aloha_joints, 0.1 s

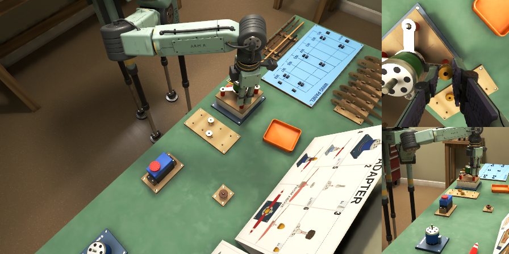R joints 49 114 -81 96 115 -96 165, 720 28 966, 0 0 -100, 90 -43 0, 20. Torso joints 591. Camera 1095 -364 1648, -47 24 -85, 56 83 -8
[0.859, 1.985, -1.408, 1.673, 2.004, -1.677, 2.885, 0.17, 0.591]

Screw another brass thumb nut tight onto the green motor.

[0.853, 1.966, -1.391, 1.671, 1.987, -1.697, 2.756, 0.29, 0.591]
